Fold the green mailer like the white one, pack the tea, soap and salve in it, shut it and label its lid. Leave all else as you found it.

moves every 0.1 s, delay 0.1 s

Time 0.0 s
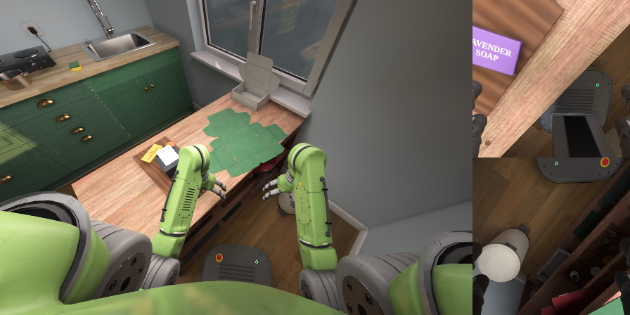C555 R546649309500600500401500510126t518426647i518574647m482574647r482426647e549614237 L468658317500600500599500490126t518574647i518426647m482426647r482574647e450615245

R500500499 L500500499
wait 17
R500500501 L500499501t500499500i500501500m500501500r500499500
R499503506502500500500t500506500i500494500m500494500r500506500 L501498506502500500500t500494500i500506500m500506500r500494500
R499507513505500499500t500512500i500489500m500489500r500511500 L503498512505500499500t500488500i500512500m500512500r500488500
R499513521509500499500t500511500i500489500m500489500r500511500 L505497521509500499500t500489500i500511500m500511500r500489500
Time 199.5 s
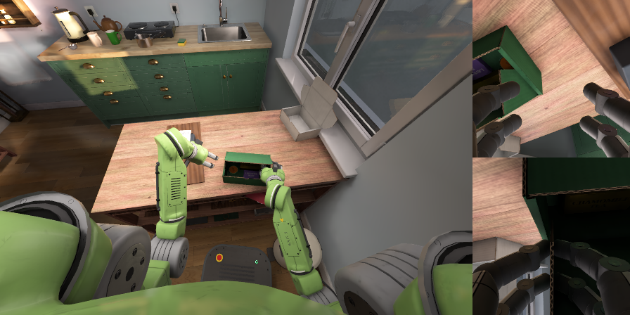C555 R538655346510558581401496514000t519495646i518507646m482506646r482493646e554640224 L468635348517589543418489556059t519538647i518462647m482462647r482538647e452625260

L525487508497515509500
L531486508499516509500
L533486509500517509500
L532486509501516509500
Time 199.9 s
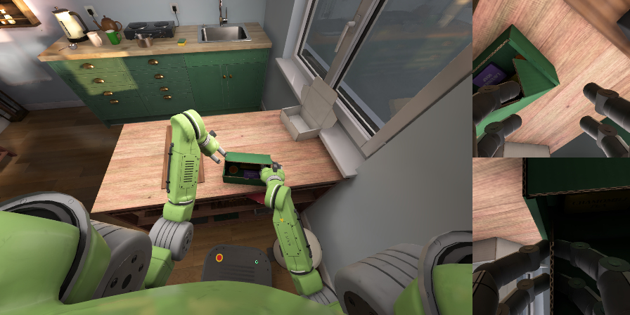C555 R538655346510558581401496514000t519495646i518507646m482506646r482494646e554640224 L482629353513592536438480576059t519538647i518462647m482462647r482538647e456617269

L532486509501516509500
L532487509501516509500
L533488508501516509500
Rt500520489i500472484m500473484r500527484 L533490506501516508500
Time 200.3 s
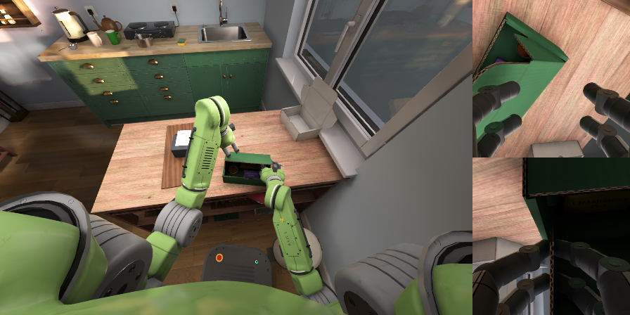C555 R538655346510558581401496514000t519495646i518507646m482506646r482494646e554640224 L494624356509593534458472586059t519538647i518462647m482462647r482538647e463610277

Rt500507497i500490496m500490496r500510496 L535493502501517508500
Rt500499500i500501500m500501500r500499500 L537496499501517508500
Rt500499500i500501500r500499500 L537499497501516508500
Rt500499499i500502499m500501499r500499499 L537500495501516507500
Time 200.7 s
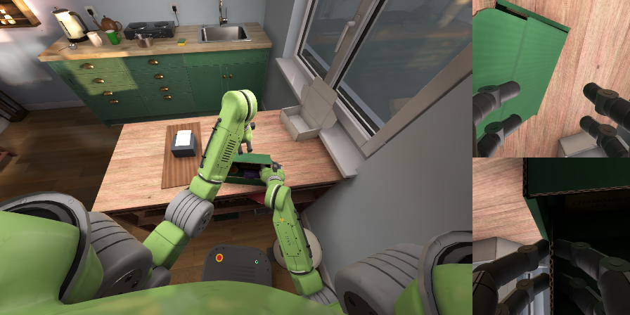C555 R538655346510557581401496515001t519492647i518509646m482508647r482491646e553640224 L511623356505594533487468594059t519538647i518462647m482462647r482538647e471604281

Rt500499499m500501499r500498499 L536501495501516507500
Rt500495500i500506500m500505500r500494500 L533503494500515506500
Rt500492500i500506501m500508500r500492501 L525506493496512505500
R499499498t500492500i500505501m500506501r500495501 L515508493493508503500
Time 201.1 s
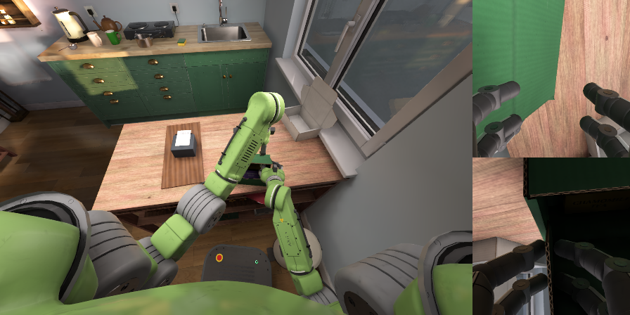C555 R538655346510557581401496515011t519487646i518513646m482513646r482487646e553640224 L523625354503595530507470595059t519538647i518462647m482462647r482538647e478601282

R499497496500500499500 L507508494492504501500
R499493493500499499500t500499500 L501506495493501500500
R499488488500498498500t500502500 L499503497496500500500
R500485484500498498500 L499501498
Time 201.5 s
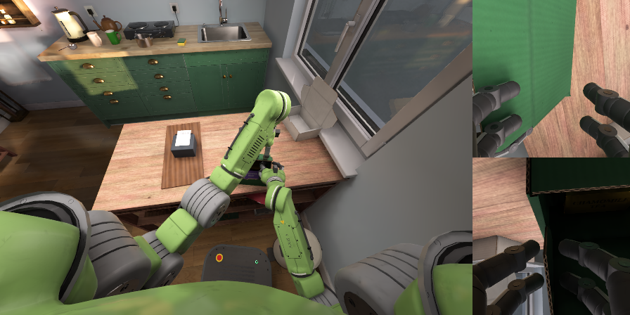C555 R538652343510557581401498513016t519483646i518515646m482516647r482484647e554639222 L525627352502598521511479597059t519538647i518462647m482462647r482538647e480598284

R507485483500498498500
R517488484t500497500i500504500m500503500r500496500
R529492488499499499500t500491500i500509500m500509500r500491500 Lm500499499
R537496493498498499500t500486500i500514500m500514500r500486500
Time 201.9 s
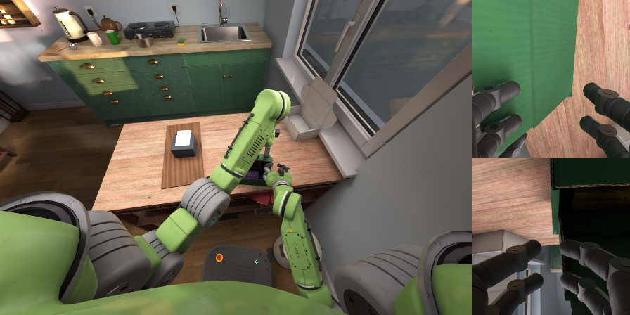C555 R545648337509558581401500511022t519480646i518519646m482519647r482481647e554637215 L525627352502598521511479597059t519538647i518462647m482463647r482538647e479599285

R534498498495496498500t500484500i500517500m500517500r500483500
R525500501492494498500t500487500i500515500m500515500r500485500
R514501505489491497500t500492500
R507502507487489496500
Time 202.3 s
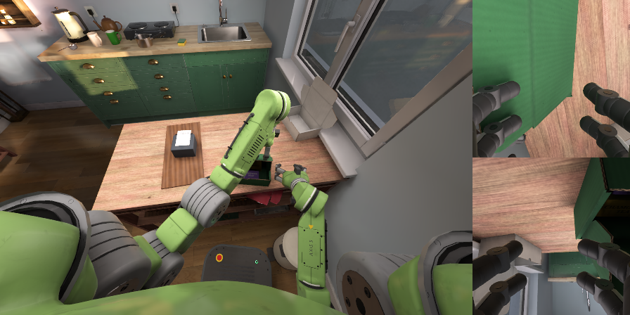C555 R557648338503566575400503501057t519463646i518536647m482536647r482464647e547637220 L525627352503598521511479597059t519538647i518462647m482462646r482538647e479599285

R504502508486489496500
R504501508485488497500
R504501508485488497500 Lm500499501
R503502508485488497500
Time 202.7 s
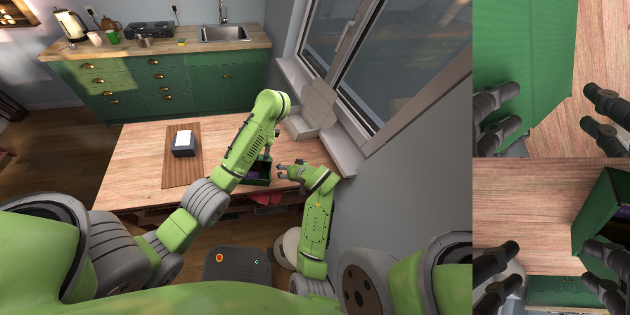C555 R558650341494582557402506481060t519462646i518538647m482538647r482462647e548636237 L525627352503598521511479597059t519538647i518462647m482462646r482538647e479599285

R503503508486488497500
R503502508486488497500 Lm500499500
R502502506489487497500
R501503505492485497500
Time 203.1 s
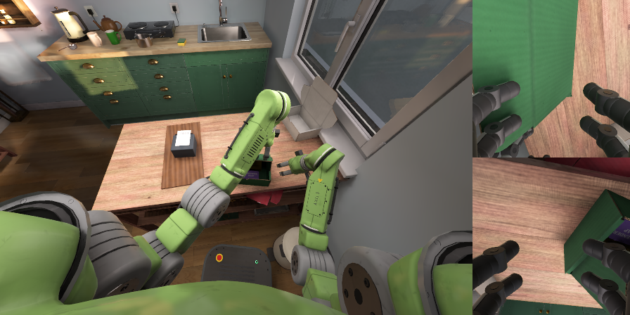C555 R560651344489590541407505464060t519462646i518538647m482538647r482462647e552631252 L525627352503598521511479597059t519538647i518462647m482462647r482538647e479599284

R500505503495483498500
R499506502497482499500
R499507501498482500500
R500507502499482500500
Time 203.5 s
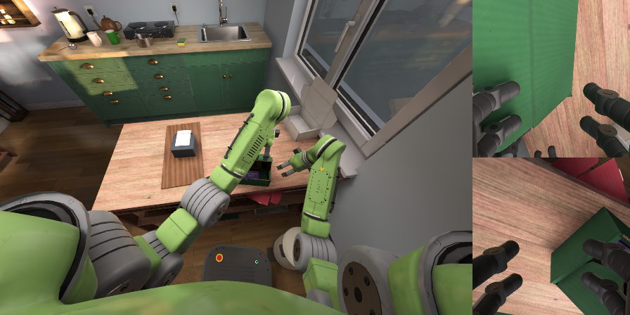C555 R560654345481593532419503441060t519462646i518538647m482538647r482462647e554629258 L525627352503598521511479597059t519538647i518462647m482462647r482538647e479599284

R499507502499481500500
R499507501499481499500
R498506501499481499500
R498506502499481499500 Lm500498500
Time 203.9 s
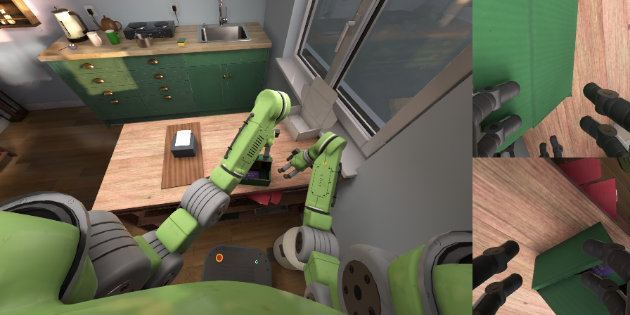C555 R559657346473594522442502419060t519462646i518538647m482538647r482462647e555627262 L525627352502598521511479597059t519538647i518462647m482462647r482538647e479599284

R499506502499481500500
R499507502499482500500
R499506502499483500500
R498505501499483499500 Lm500499500
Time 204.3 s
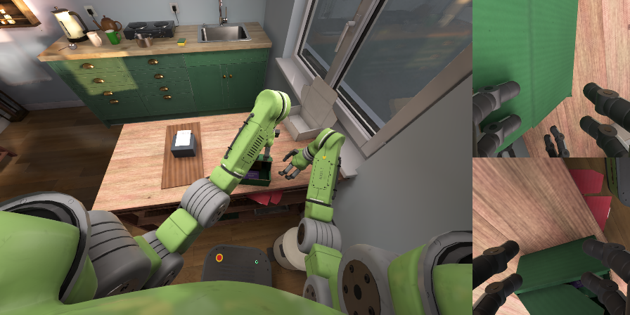C555 R559660347468594514463501407060t519462646i518538647m482538647r482462647e557624267 L525627352502598521511479597059t519538647i518462647m482462647r482538647e479599284

R498504500499487500500
R499502500500492500500
hold
R499499499500499499500
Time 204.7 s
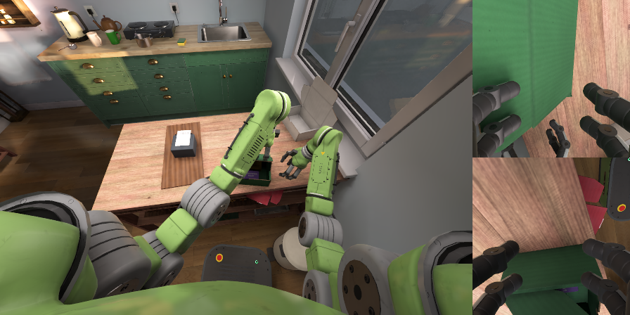C555 R558662347467594508476500403060t519462646i518538647m482538647r482462647e558622270 L525627352502598521511479597059t519538647i518462647m482462647r482538647e479599284

hold
R499500500500500500500
hold
R499499499
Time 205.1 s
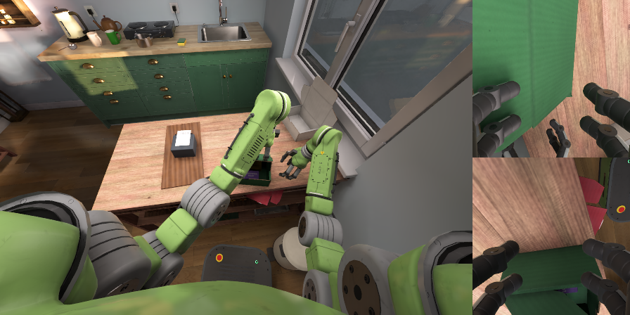C555 R558662347467594508476500403060t519462646i518538647m482538647r482462647e558622270 L525627352502598521511479597059t519538647i518462647m482462647r482538647e479599284

Lm500500499
Lm500500499
Lm500499500
L498500499m500499501
R499499499
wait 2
R494500499
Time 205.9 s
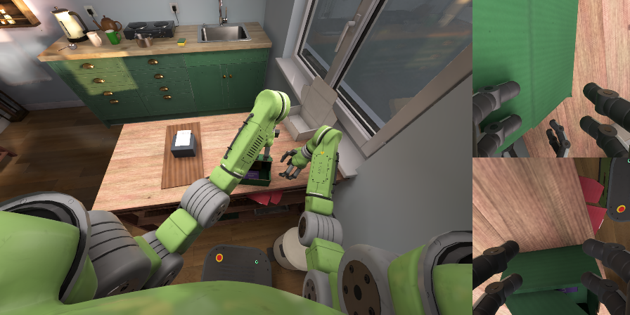C555 R558662347467594508476500403060t519462646i518538647m482538647r482462647e558622270 L525628352503598521511479597059t519538647i518462647m482462647r482538647e479599284

R489502500500499500500
R482504501500498500500
R477504502 Lm500499500
R476504502500499500500
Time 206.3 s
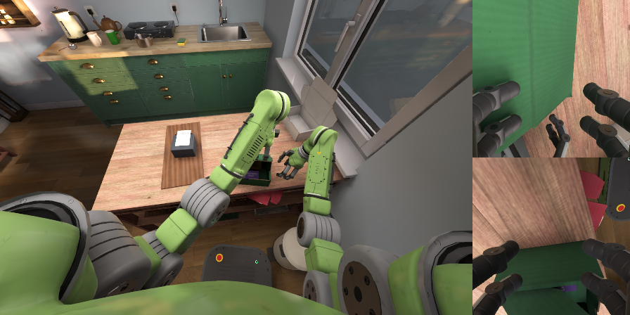C555 R552663348467594507478500402060t519462646i518538647m482538647r482462647e556623270 L525628352502598521511479597059t519538647i518462647m482462647r482538647e479599284

R478504502500498500500
R483505501
R489505500 L499500498
R494507499 L498502495500499500500
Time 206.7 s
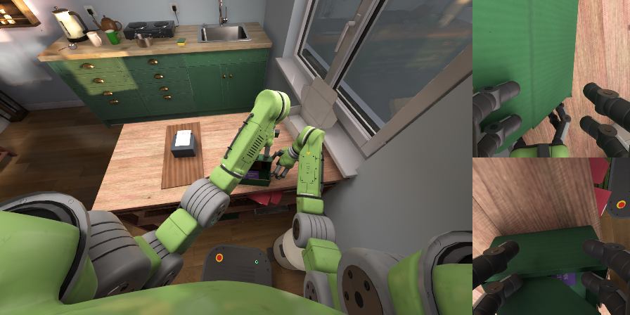C555 R545665349467594507480500402060t519462646i518538647m482538647r482461646e554624270 L525628352502598521511479597059t519538647i518462647m482462647r482538647e479599284

R496507498 L498504491
Rr500500501 L497508486500498500500
L496513482501498500500
Rr500500502 L496518481502498500500m500498500
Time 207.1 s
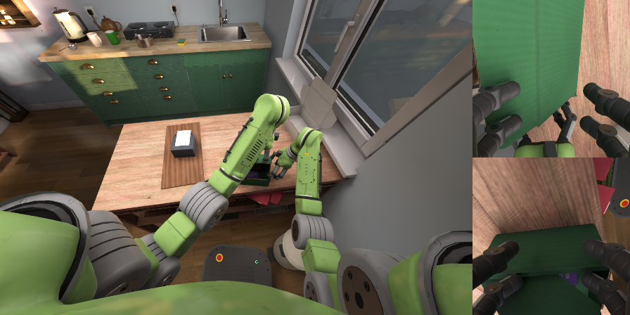C555 R544665349467594509479502402060t519462646i518538647m482538647r482462645e553625270 L524630348502598521509479597058t519538647i518463647m482463647r482538647e477602280

L497522483504499500500i500498500
L498526488505500500500i500496500m500496500
Rm500498499 L498529494505500500500i500494500m500494500
Rm500497499r500500503 L499530502503500500500i500493500m500493501
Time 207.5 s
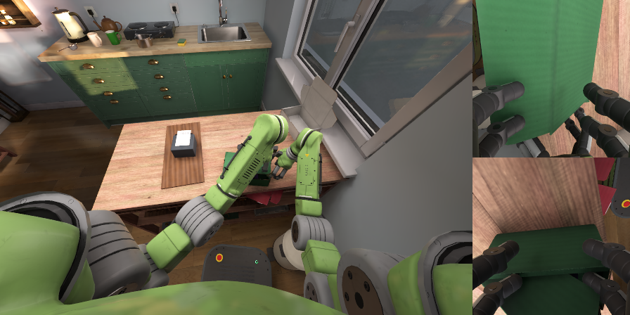C555 R545666350467594510479503402060t519462646i518538647m482540647r482462645e553625270 L524639343502596527507473596055t519538647i518467646m482466646r482538647e474612274

L500529508i500492501m500492501
R498505499495498500500 L500525513499500500500m500493501
R499504500493496501500 L499520514497500500500i500500501
R500504501491492501500 L499513512497500500500i500502500
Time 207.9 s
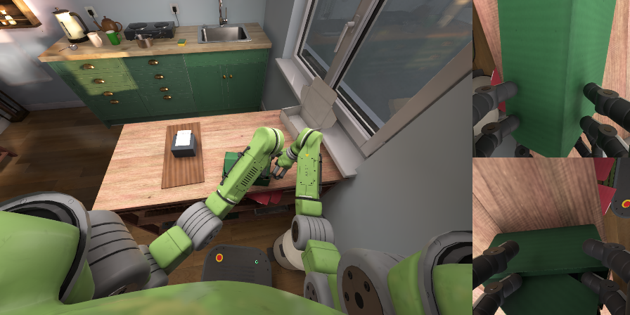C555 R545665350467594508480502402060t519462646i518538647m482539647r482461646e554624272 L524650346502596527508473596062t519538647i518459647m482459646r482538647e474615276

R501504501490490501500 L499509508498500500500i500502500m500499501
R501505500491490500500m500497499r500500502 L498508504500500500500i500502500m500501501
R500505499494492500500 L498507501503500500500m500504500
L498508499505500500500
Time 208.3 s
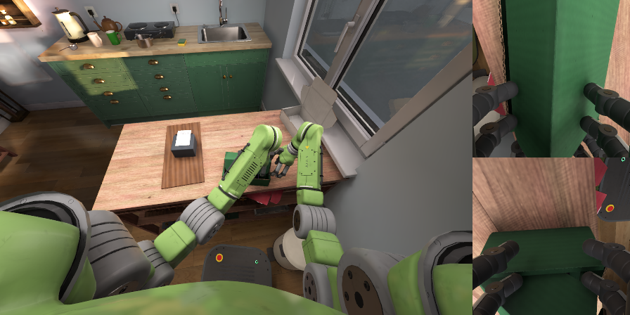C555 R546664350465594497493494400060t519462646i518538647m482537646r482462647e555619278 L524653348502597526507474596061t519538647i518461646m482458647r482538647e474616277

R498507497497498500500m500501500 L498510499507500499500m500505500
Rm500501501 L498511499508500499500m500505500
L498512499508500499500i500503501
L499512499506500499500t499501500m500505499
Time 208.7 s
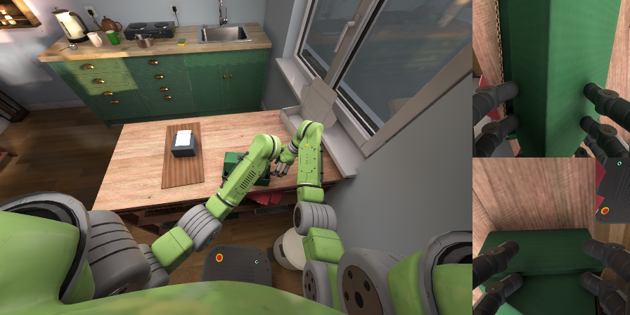C555 R546664351465594496494494400060t519462646i518538647m482538646r482462647e555619279 L524656348502594535507465594060t519537647i518461646m482460647r482538647e472621272

Rr500500501 L499511500m500505499
L499509501m500505499
L499508501499501500500m500505499
Lm500505499
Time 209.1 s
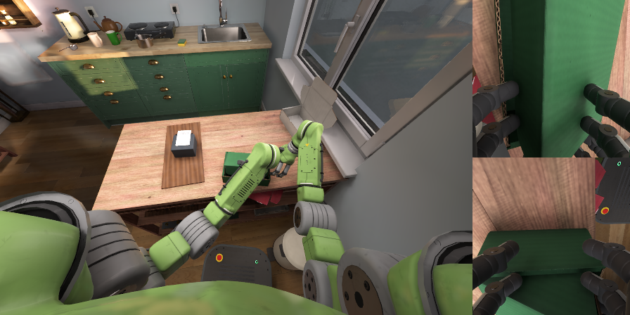C555 R546664351465594496494494400060t519462646i518538647m482538647r482461647e555619279 L524659347503592539507461592060t518538646i518461647m482461647r482538646e470623270

hold
Rr500501501 L499505503t500501500i500503499m500505499
Lm500506499
hold
L499504502498500500500t500505501i500500499m500503500r500503500
L499504501497500500500t500510501i500495500m500498500r500508500
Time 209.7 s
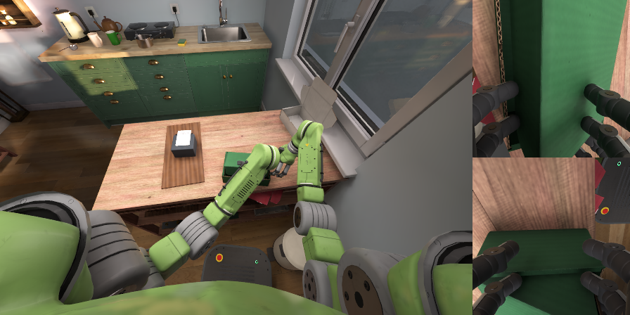C555 R546664351465594496494494400060t519462646i518538647m482538647r482461647e555619279 L524659347503592539507461592060t518538646i518461647m482461646r482538646e470623270

L499504501496500501500t501511501i500494500m500497500r500509500
Rr500502501 L499504499494501501500t501509500i500494500m500496500r500508500
L498502497492501500500t500501500i500497500
Rr500501501 L498501496491501500500t500497500m500497500r500501500
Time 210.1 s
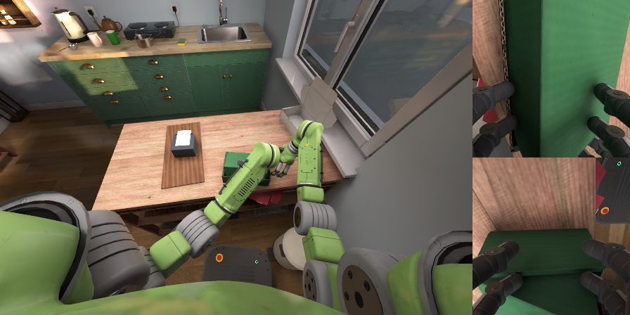C555 R546664350465594496494494400060t519462646i518538647m482538647r482463646e555619278 L524660345503594533508467594078t519549647i518455646m482457646r482548646e471622271

Rr500500501 L498501494491500501500t500497500i500502500m500502500r500498501
L498503494491500501500t500493500i500508500m500508500r500490501
L499505494491500501500t500490500i500510499m500511499r500486500
L499507494491500501500i500508500m500509500
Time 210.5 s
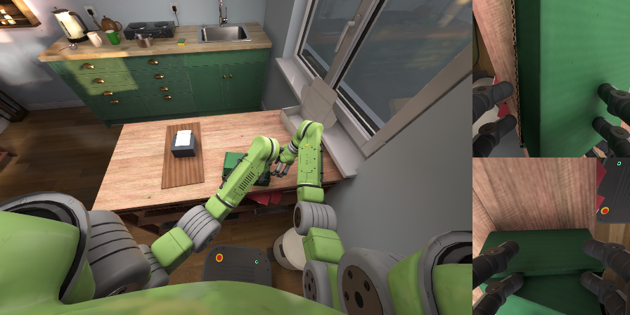C555 R546664350465594496494493400060t519462646i518538647m482538647r482463646e555619278 L524660344502597522509478597075t519551646i518459646m482461646r482550646e473619274

Rr500499501 L499507494491500501500i500505500
R498506496 L499507494491500501500t500490500i500502500m500500501r500486500
L499508495491500501500t500493500i500498500m500496500r500489500
Rr500499502 L498509497491500501500t500497500i500495500m500494500r500493500
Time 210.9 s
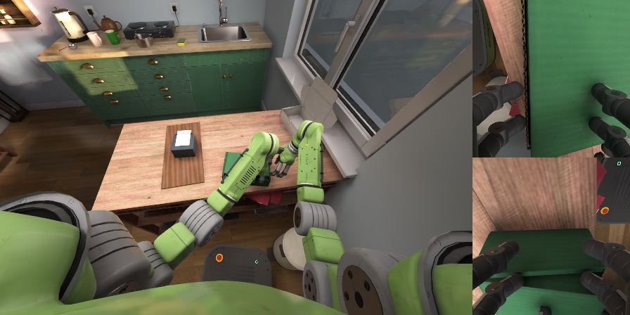C555 R546664350465594496494493400060t519462646i518538647m482538647r482462646e555619278 L524662342501599510509490599060t519542647i518465646m482466646r482545646e474617278

L498509498491500501500t500501500i500494500m500494500r500495500
L499508498493500500500m500495500r500496500
L499506499496500500500i500496500m500495500r500497500
L499504499497500501500t500503500i500495500m500495500r500500501
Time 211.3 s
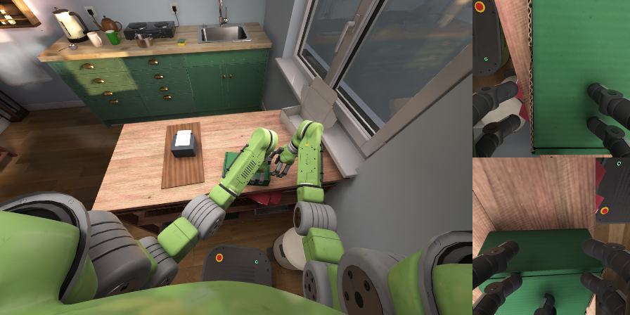C555 R546664350465594496494493400060t519462646i518538647m482538647r482462646e555619278 L523665341501600502509498600066t519542646i518460646m482460646r482545646e476616281

Lt500504500
L499504499
Rr500500502 Lt500501500r500499501
R498505498 L498503499
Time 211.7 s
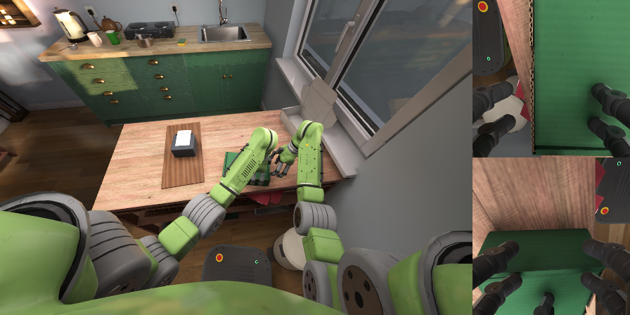C555 R546664350465594496494493400060t519462646i518538647m482538647r482462646e555619278 L524664341500600502508498600074t519546646i518456646m482456646r482546646e476616281

R500500497 L497497500
R501493496 L495489501r500498501
R502485492 L488477504r500498501
R501479486500500499500r500501499 L480469506499500500500r500499500
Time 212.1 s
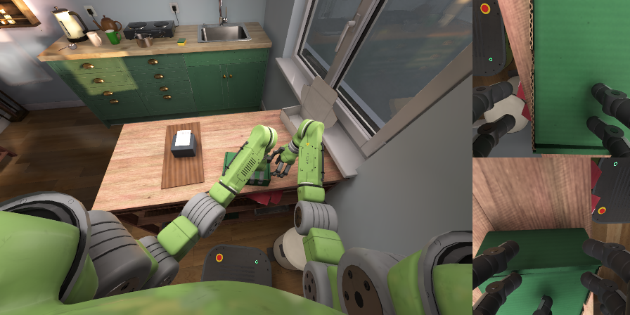C555 R547661348465594494495492400060t519462646i518538647m482538647r482461648e555617276 L521660341500600500509500600074t519545646i518455646m482456646r482545647e475613281

R498484473502500499500 L469474509498499500500r500500499
R494493464504500500500 L460484513497498500500
R491500460504500500500r500500499 L454493516497497500500r500501500
R491503462503500500500 L452497518497497500500
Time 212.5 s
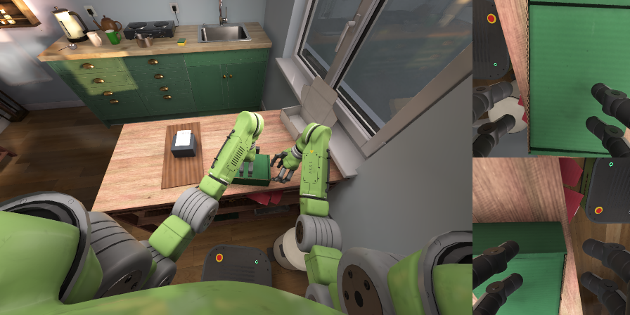C555 R545657335466594499494497400060t519462646i518538647m482538647r482462647e553619263 L506652347501600497506503600074t519545646i518455646m482456646r482544646e469608284

R493504470502500500500 L451500519496497501500
R495503480502500500500 L451500519496497501500
R497502490 L451500519496497500500
L451500517497497500500
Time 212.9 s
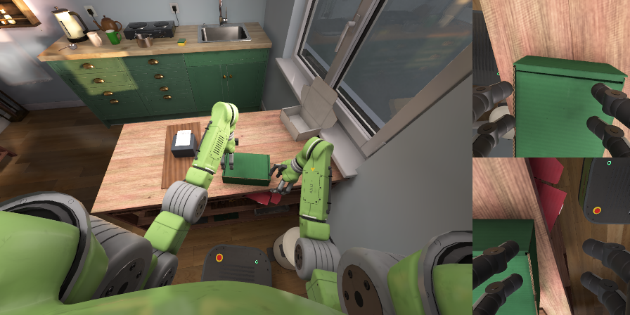C555 R543658326466594503494501400060t519462646i518538647m482538647r482462647e551622252 L485652356501600490502510600074t519545646i518455646m482456646r482545647e463605289

L451500517497497501500
L451499518497497501500
L452499518496496500500
L452499517496496500500e482485522
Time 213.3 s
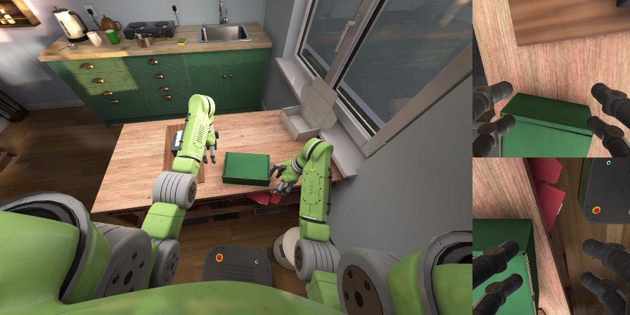C555 R543659326466594502494500400060t519462646i518538647m482538647r482462647e551622252 L464652364502599485497515599074t519545646i518455646m482456646r482545647e455600297

L451499517497497501500
L451499518497497501500
L451500518497497501500
L452500517497497501500
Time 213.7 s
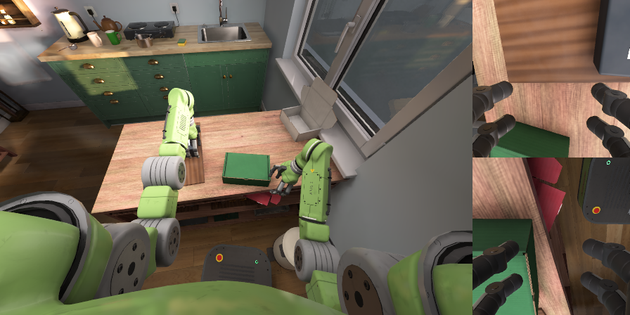C555 R543659326466594502494500400060t519462646i518538647m482538647r482462646e551623252 L443653372502598479492521597074t519545646i518455646m482456646r482545647e447595308

L456505516498498500500
L461508514499498500500
Re500499501 L472510510e486503515
L483509506
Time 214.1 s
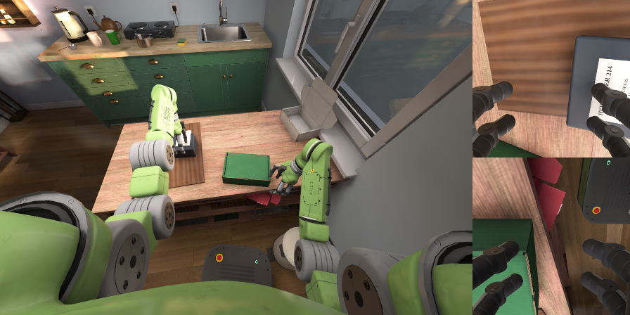C555 R543659326466594502494500400060t519462646i518538647m482538647r482462646e552622251 L427656378504597476489525596074t519545646i518455646m482456646r482545647e439591317

L493505502
L499500500
hold
hold
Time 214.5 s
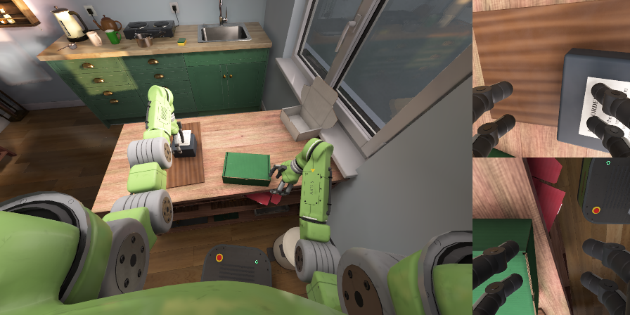C555 R543659326466594502494500400060t519462646i518538647m482538647r482462646e551622252 L425657379503597476489524597074t519545646i518455646m482456646r482545647e437592317

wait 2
R501500499
L502499498
R501500499
R501500499
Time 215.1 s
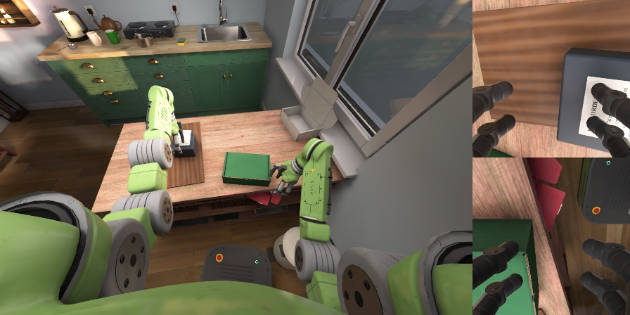C555 R543659326466594502494500400060t519462646i518538647m482538647r482462647e552622252 L425657378503597477489524597074t519545646i518455646m482456646r482545647e438592317

hold
hold
R500497499e500497501 L500497499e500497502
R500490499e500490501 L500490499e501491502
R500483499e500484502 L501482499e500484502
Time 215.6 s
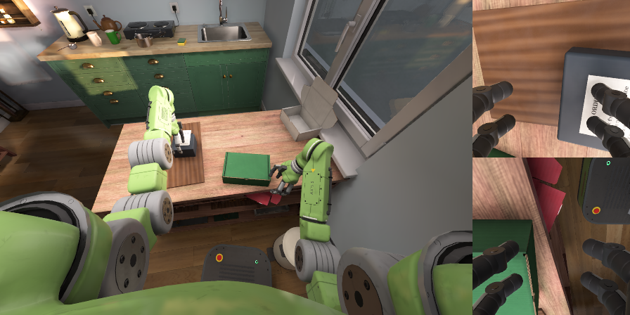C555 R543659326466594502494500400060t519462646i518538647m482538647r482462646e551621252 L425657379503597476489524597074t519545646i518455646m482456646r482545647e438592317

R501478499e500481502 L501477498e500481502
R501478499e500481502 L501478498e500480502
R501483499e500483501 L500484498e500482502
Re500489500 L500492499e500489502
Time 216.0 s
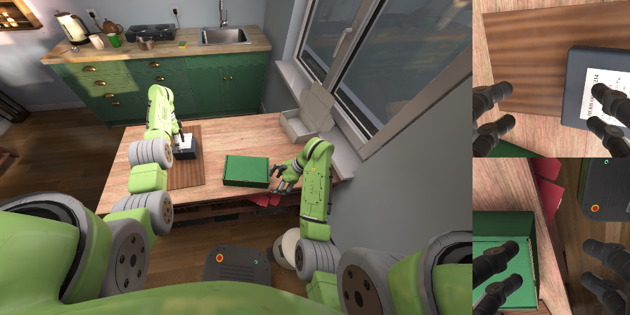C555 R543658326466594502494500400060t519462646i518538647m482538647r482462647e551621252 L425656379503597477489524597074t519545646i518455646m482456646r482545647e438592317

Le500496502
hold
R500499499
hold
